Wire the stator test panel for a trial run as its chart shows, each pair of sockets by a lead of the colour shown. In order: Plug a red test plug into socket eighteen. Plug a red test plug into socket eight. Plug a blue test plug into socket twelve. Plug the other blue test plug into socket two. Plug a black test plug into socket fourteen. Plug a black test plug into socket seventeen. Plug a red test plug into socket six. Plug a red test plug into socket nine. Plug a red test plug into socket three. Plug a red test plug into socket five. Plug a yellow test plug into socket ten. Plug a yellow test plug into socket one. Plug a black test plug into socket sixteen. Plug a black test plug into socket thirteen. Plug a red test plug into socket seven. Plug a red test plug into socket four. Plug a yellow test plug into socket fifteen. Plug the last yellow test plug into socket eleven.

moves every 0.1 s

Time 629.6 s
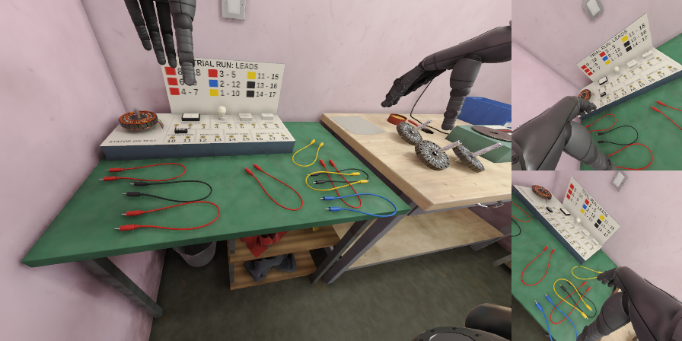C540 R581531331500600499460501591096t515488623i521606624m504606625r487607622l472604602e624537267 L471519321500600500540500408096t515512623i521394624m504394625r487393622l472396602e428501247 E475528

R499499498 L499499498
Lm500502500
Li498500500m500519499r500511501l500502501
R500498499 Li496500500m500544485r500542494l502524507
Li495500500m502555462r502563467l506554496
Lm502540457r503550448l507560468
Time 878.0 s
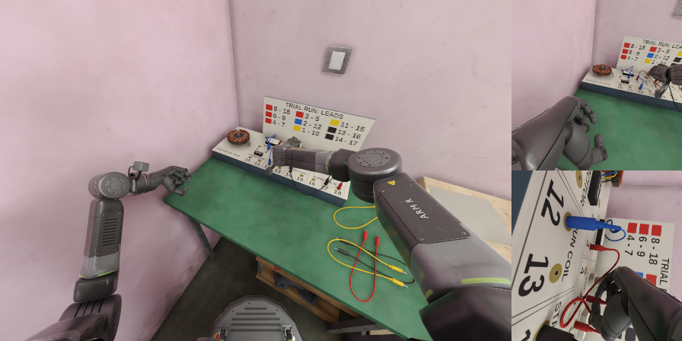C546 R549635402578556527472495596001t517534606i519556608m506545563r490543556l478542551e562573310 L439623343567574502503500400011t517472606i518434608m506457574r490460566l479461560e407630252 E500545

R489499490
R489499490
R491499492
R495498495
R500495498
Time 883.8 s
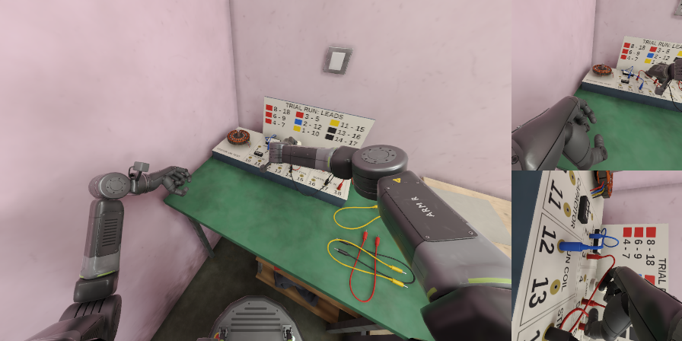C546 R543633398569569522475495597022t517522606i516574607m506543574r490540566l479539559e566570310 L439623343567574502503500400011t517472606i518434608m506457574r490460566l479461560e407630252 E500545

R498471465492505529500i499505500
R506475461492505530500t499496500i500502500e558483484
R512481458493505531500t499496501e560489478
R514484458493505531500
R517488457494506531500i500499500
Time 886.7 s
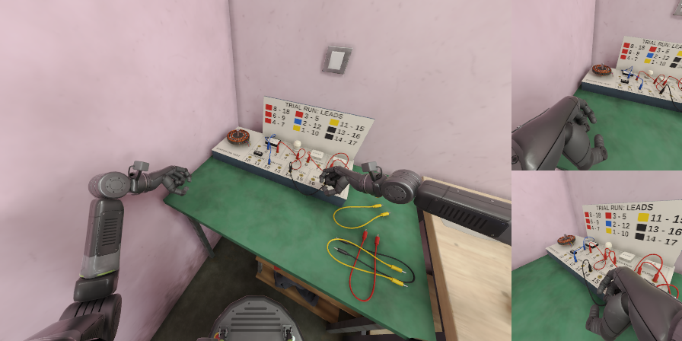C546 R555623342433574503504500600011t518529606i517566608m507543575r490540566l479539560e630568254 L439622344567574502503500400011t517472606i518434608m506457574r490460566l479461560e407630253 E500545

B500500497
B498500489
B496500477
B494500465
R500498498 B493501455
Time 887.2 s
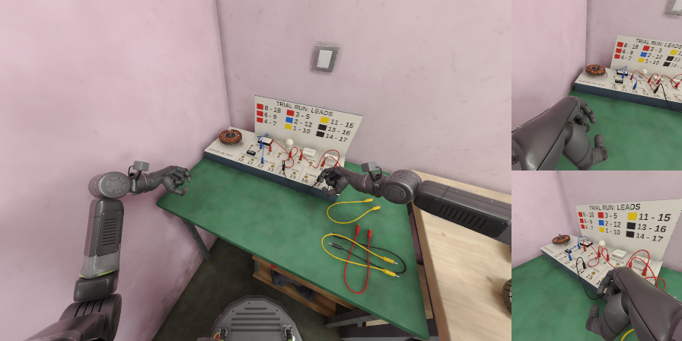C546 R555623342433574503504500600011t518529606i517566608m507543575r490540566l479539560e630568254 L439622344567574502503500400011t517472606i518434608m506457574r490460566l479461560e407630252 E500545

B491501446
B490501438
B489501430
B489501426
B488501425
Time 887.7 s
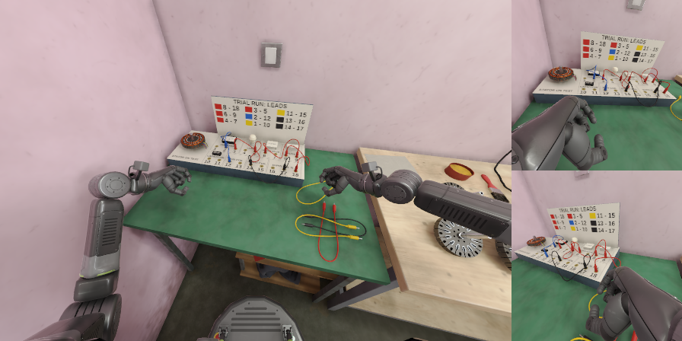C546 R555623342433574503504500600011t518529606i517566608m507543575r490540566l479539560e630568254 L439622344567574502503500400011t517472606i518434608m506457574r490460566l479461560e407630253 E500545

B487502423
B488502425
B489501427
B490501435
B490501441
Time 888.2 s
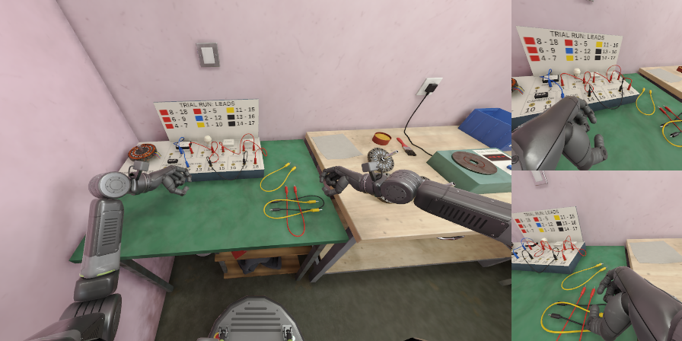C546 R555623342433574503504500600011t518529606i517566608m507543575r490540566l479539560e630568255 L439622344567574502503500400011t517472606i518434608m506457574r490460566l479461560e407630253 E500545

B492501449
B494500460
B495500470
B497500482
B499500493
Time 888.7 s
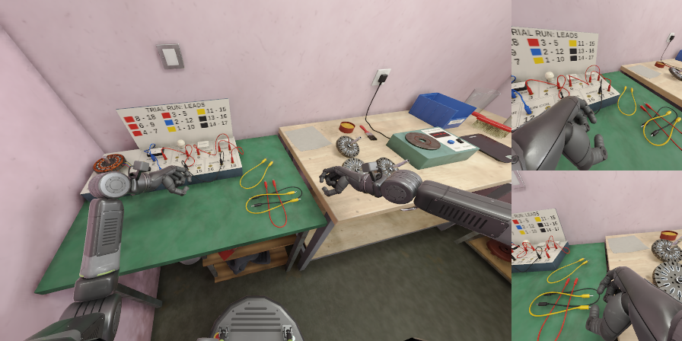C546 R555623342433574503504500600011t518528606i517566608m507543575r490540566l479539560e630568255 L439622344567574502503500400011t517472606i518434608m506457574r490460566l479461560e407630253 E500545

hold
hold
hold
hold
hold
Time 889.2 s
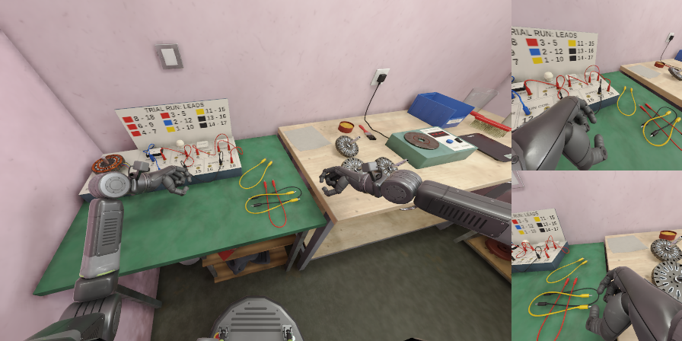C546 R555623342433574503504500600011t518528606i517566608m507543575r490540566l479539560e630568254 L439622344567574502503500400011t517472606i518434608m506457574r490460566l479461560e407630253 E500545

Le489495497
Le472487493
Le459479490
Le457474490
Le458470492
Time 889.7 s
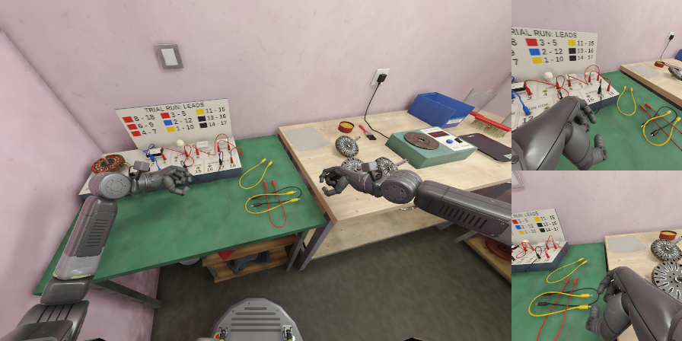C546 R555623342433574503504500600011t518528606i517566608m507543575r490540566l479539560e630568254 L439622344567575502503500400011t517472606i518434608m506457574r490460566l479461560e393623250 E500545

Le461468494
Le464466496
Le466463498
Le469462500
Le474463502
